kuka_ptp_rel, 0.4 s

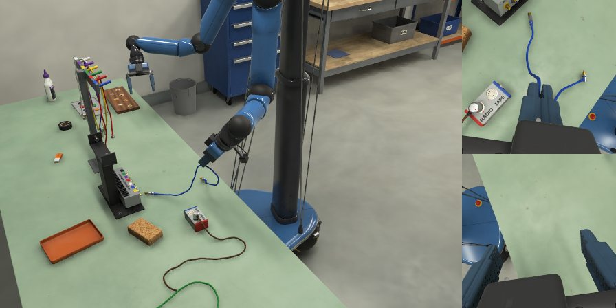R joints 18 21 75 34 -107 -104, 534 -240 185, -2 57 -82, 100 4 0, 94. L joints 60 5 98 40 -107 -92, 379 457 200, 47 -42 -78, -67 -74 -1, 3. Torso joints 833. Base. Camera 588 1715 1056, -20 -81 -54, -97 25 -2

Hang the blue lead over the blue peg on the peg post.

L: PTP_REL {A1 0.66, A2 -0.96, A3 16.00, A4 7.60, A5 -3.71, A6 12.03}
L: GRIP(0.0)
